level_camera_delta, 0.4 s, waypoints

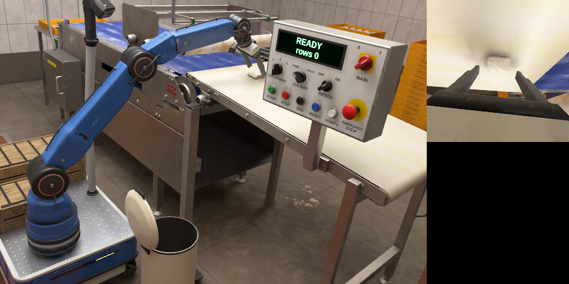R 254 483 1884, 45 80 40, -55 -11 83, 104. Camera 1437, 4 43 90, 100 -8 0

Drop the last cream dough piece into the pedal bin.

R508524508500500500500
